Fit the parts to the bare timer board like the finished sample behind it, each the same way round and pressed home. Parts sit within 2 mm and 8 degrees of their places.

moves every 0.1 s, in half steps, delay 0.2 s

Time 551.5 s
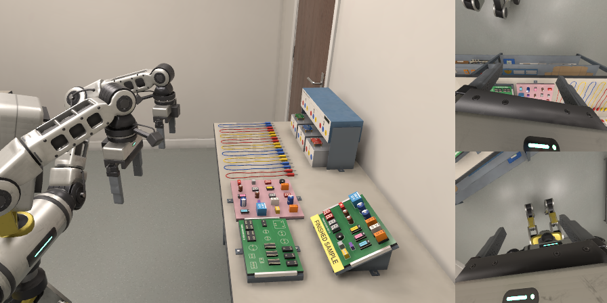C527 R446620440500600500486500401110e394594399 L454633533500600500514500599110e386602539

hold
R500496500 L500496500
R500486500e500486500 L500486500e500486500
R500474500e500470500 L500474500e500472500
R500462500e500460500 L500462500e500460500
R500452500e504460502 L500452500e501456498
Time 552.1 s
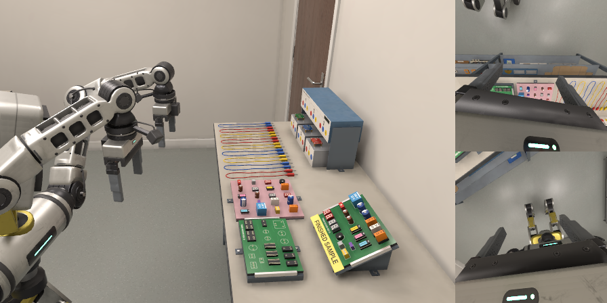C527 R446618440500600500486500401110e394593399 L454630533500600500514500599110e386601539

R500446500e506460506 L500446500e502454496
R500452500e503460504 L500452500e501456498
R500458500e500458500 L500458500e500458500
R500460500e500458500 L500460500e500458500
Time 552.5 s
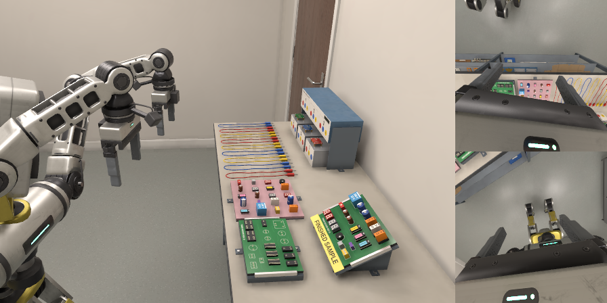C527 R445607440500600500486500401110e395585399 L454620533500600500514500599110e387592538

R500458500e500458500 L500460500e500460500
R500458500e500458500 L500458500e500460500
R500460500e500458500 L500460500e500458500
R500462500e498458499 L500462500e499460502
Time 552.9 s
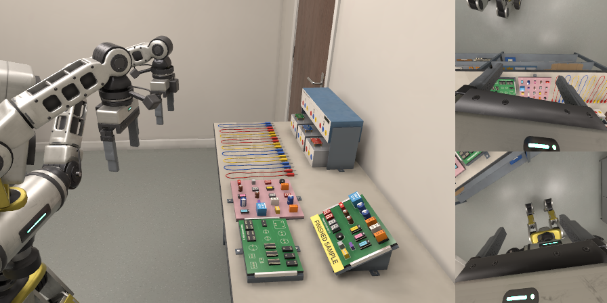C527 R445598440500600500485500401110e395576399 L454611533500600500514500599110e387583538

R500460500e498458499 L500460500e499460502
R500460500e500458500 L500458500e500458500
R500458500e500458500 L500458500e500458500
R500462500e499456497 L500464500e499460502
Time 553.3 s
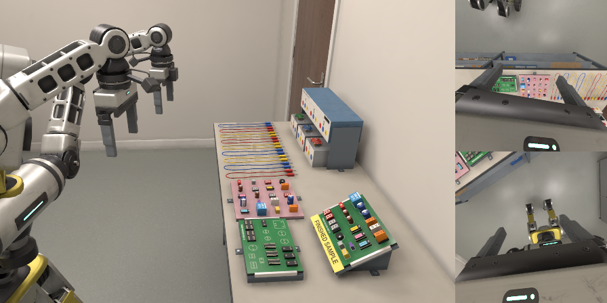C527 R445589440500600500485500401110e395567399 L454602533500600500514500599110e387574539

R500474500e495456493 L500474500e497464505
R500488500e496472495 L500486500e498478504
L500496500
hold
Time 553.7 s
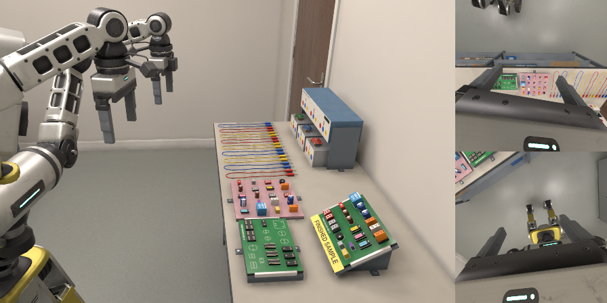C527 R445582440500600500486500401110e394557399 L454595533500600500514500599110e386565539

hold
R500498500
hold
B504500502
B512500506
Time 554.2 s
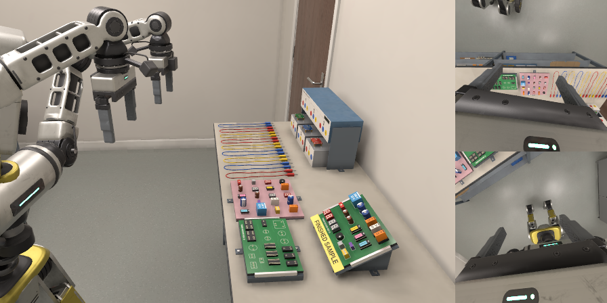C527 R445582440500600500485500401110e394556399 L454595533500600500514500599110e386565539

B524500511
B535500516
B545501520
B553501524
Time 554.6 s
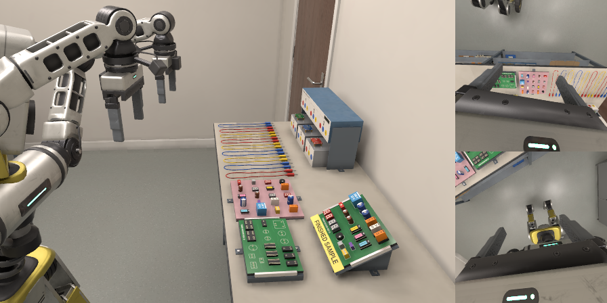C527 R452582441500600500488500401110e400556398 L458595534500600500512500599110e389565539

B559502527
L502500501 B564502530
B567502531
B567502531
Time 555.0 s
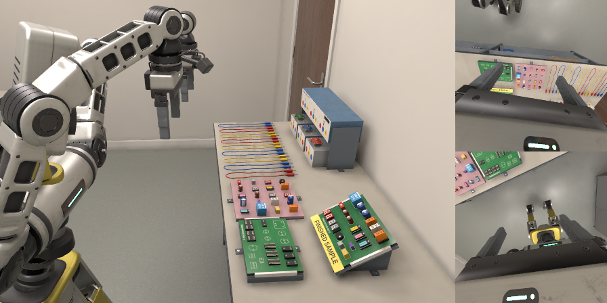C527 R475582446500600500495500400110e424556399 L474595539500600500505500600110e404565538

B565502530
B561502528
B556501526
B549501523
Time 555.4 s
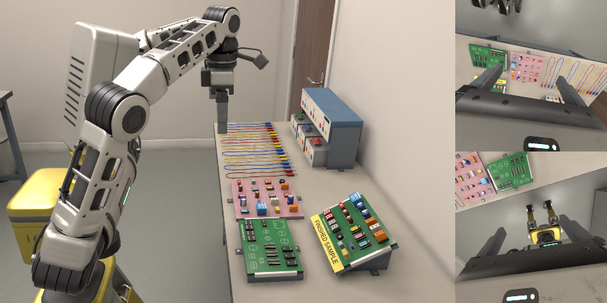C527 R503582453500600500504500400110e457556402 L493595546500600500495500600110e423565539

B541501519
L499500499 B531500514
B519500509
B508500504
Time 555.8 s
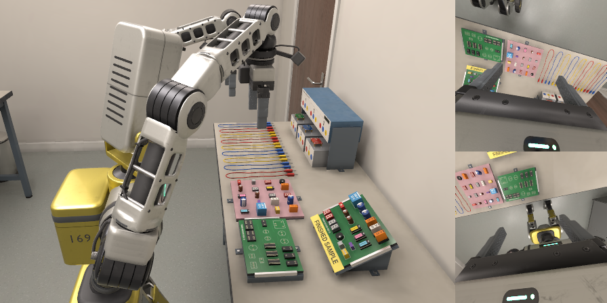C527 R522582460500600500511500401110e481556407 L506595553500600500489500599110e438565541

hold
hold
hold
hold
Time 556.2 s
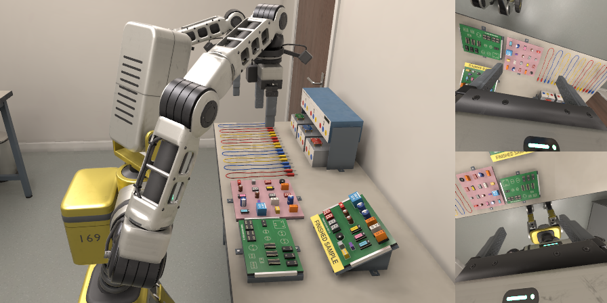C527 R524582462500600500512500401110e486556408 L508595553500600500488500599110e442565541

E500501
E498516
E496545
E493579
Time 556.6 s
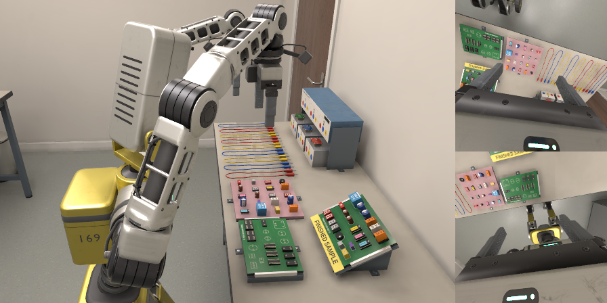C527 R525582462500600500512500401110e486556408 L508595553500600500488500599110e441565541

E490604
E489610
E491596
E494565
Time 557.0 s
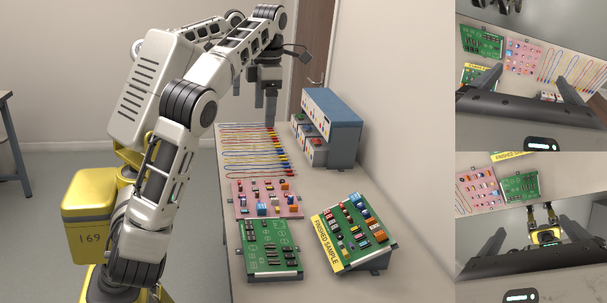C527 R525582462500600500512500401110e486556408 L508595553500600500488500599110e442565541

hold
hold
hold
hold
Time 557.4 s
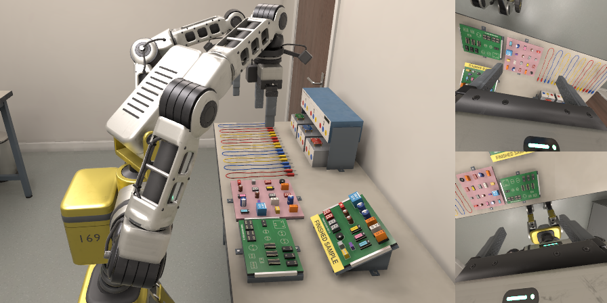C527 R525582462500600500512500401110e486556408 L508595553500600500488500599110e442565541

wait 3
L499500502
L495502509
L487506521500500497500
L480512533498500496500e478514513
L472518542497500495500e471518515
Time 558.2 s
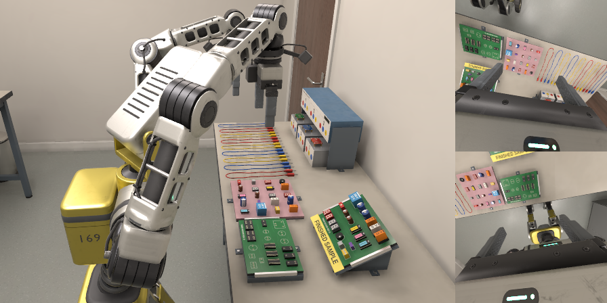C527 R525582461500600500512500401110e486556408 L508595554500600500488500599110e441565542

L468524549495500493500e467524520
L463532558495502493500e464532524
L458544561494504495500e461538527
L457556563494506495500e461546530
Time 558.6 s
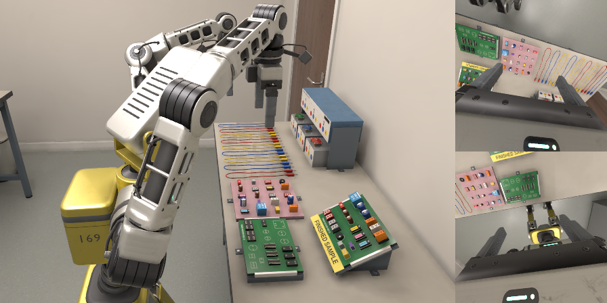C527 R525582461500600500512500401110e486556408 L502599563504600498488503599110e435569545

L459568560492510493500e461554533
L463580555492514493500e466562534
L470590548491518495500
L479600540491522495500
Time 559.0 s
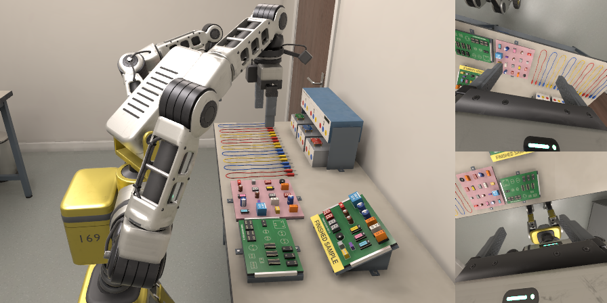C527 R525582462500600500512500401110e486556408 L494611576509599492493509599110e427579552

L491608529491526495500e488576535
L503612515491532495500e500578534
L517612502493538496500e508580531
L530608489495544496500e522576530
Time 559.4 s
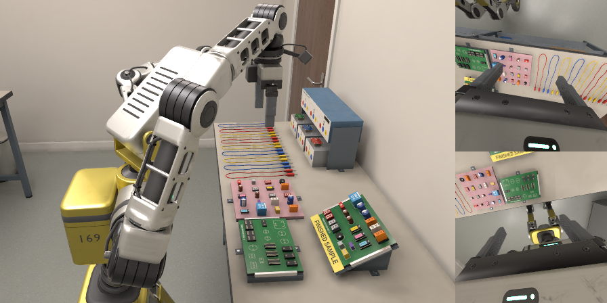C527 R525582462500600500512500401110e486556408 L489632585511598483510516598110e422595559

L544600480498548496500e530572526
L552590473500550494500e539564523
L558580466502552494500e548552520
L561568463507554495500e551542517
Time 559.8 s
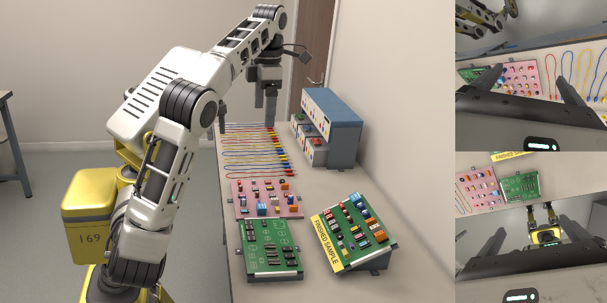C527 R525582462500600500512500401110e486556408 L495655583508597476541519589110e426611565

L562554461511554493500e552530513
L562542461511554493500e555522510
L560532464512552495500
L557524467514548496500
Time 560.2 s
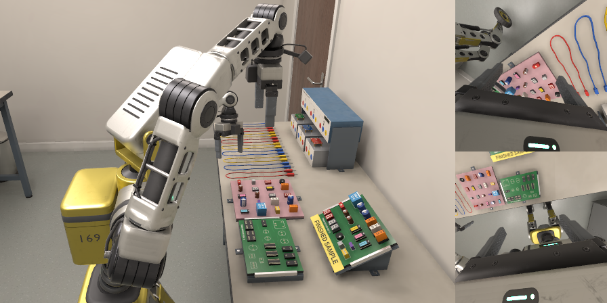C527 R525582462500600500512500401110e486556408 L508670575503597478573513567110e437621569

L550516472515546495500e547506503
Re498492496 L544508477515542495500e540490500
L538504480514536496500e535488499
Re500504500 L536498483514532496500e534488497
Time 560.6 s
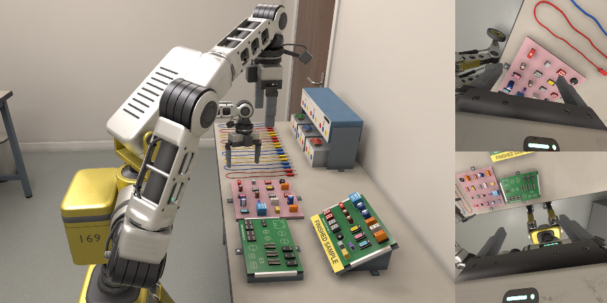C527 R525582462500600500512500401110e486556408 L520676568499599487593505536110e449624570

L529498488513526498500e530490496
L519498493508518499500e517494496
L511500496506512500500e513494498
L507500498503506500500
